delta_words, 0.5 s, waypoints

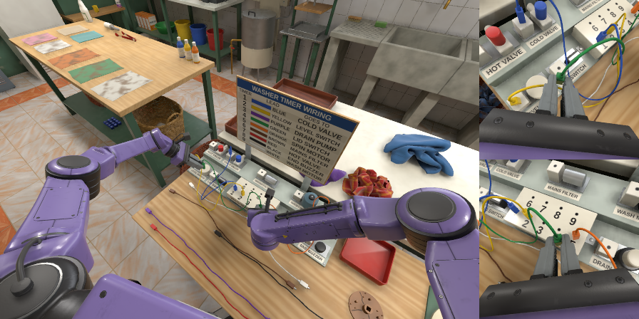R 76 687 351, 3 73 68, 100 0 -5, 12. L -173 687 561, 68 73 3, 4 0 -100, 12. Base. Camera 800, 0 76 65, 100 0 0

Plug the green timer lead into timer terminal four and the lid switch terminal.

R right 1 down 17 away 32 tipaway 0 close 12 L right 32 down 18 away 1 tipaway 0 close 12 B500500500
